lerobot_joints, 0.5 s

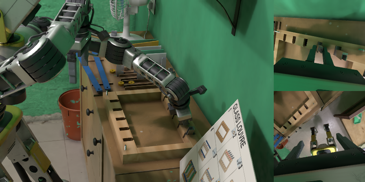R joints 125 21 -83 111 128 -95 94, 278 -24 326, 0 0 -100, 0 -100 0, 110. L joints 81 7 -88 46 -126 96 59, 610 179 73, 15 50 -85, 37 -83 -42, 23. Torso joints 377. Base. Camera 638 -1161 941, -13 86 -50, 98 18 5
{"right_j1.pos": 124.9, "right_j2.pos": 21.0, "right_j3.pos": -82.7, "right_j4.pos": 111.0, "right_j5.pos": 127.7, "right_j6.pos": -95.4, "right_j7.pos": 94.1, "right_grip.pos": 100, "left_j1.pos": 80.7, "left_j2.pos": 7.5, "left_j3.pos": -87.9, "left_j4.pos": 46.5, "left_j5.pos": -126.2, "left_j6.pos": 96.4, "left_j7.pos": 58.6, "left_grip.pos": 21, "t1.pos": 376.5, "forward.pos": 0.0, "left.pos": 0.0, "turn_left.pos": 0.0}

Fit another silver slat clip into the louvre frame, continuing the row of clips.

{"right_j1.pos": 124.9, "right_j2.pos": 20.9, "right_j3.pos": -82.7, "right_j4.pos": 111.0, "right_j5.pos": 127.7, "right_j6.pos": -95.4, "right_j7.pos": 94.1, "right_grip.pos": 100, "left_j1.pos": 84.1, "left_j2.pos": 7.3, "left_j3.pos": -86.7, "left_j4.pos": 47.4, "left_j5.pos": -124.6, "left_j6.pos": 99.8, "left_j7.pos": 57.6, "left_grip.pos": 21, "t1.pos": 376.6, "forward.pos": -0.2, "left.pos": 0.0, "turn_left.pos": 0.0}
